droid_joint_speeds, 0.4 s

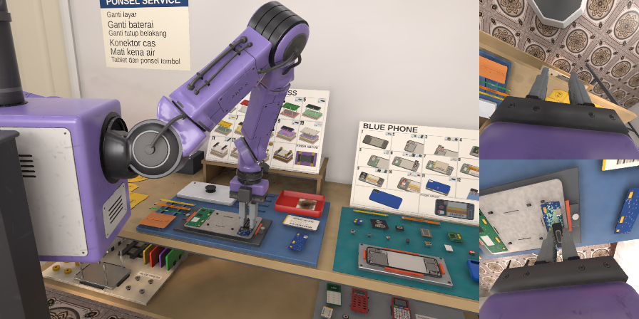R joints 165 42 -24 128 108 38 26, 344 -408 58, 0 1 -100, -30 -95 -1, 16. L joints 113 37 70 132 75 88 -115, 327 73 141, 0 0 -100, 0 100 0, 40. Torso joints 772. Camera -515 -398 527, 95 2 -32, 2 -100 1

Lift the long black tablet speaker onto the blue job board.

[-0.04, 0.01, 0.08, -0.10, 0.06, 0.08, -0.09, 1.00, 0.00, 0.00, 0.00, 0.00, 0.00, 0.00, 0.00, 0.57, 0.000]
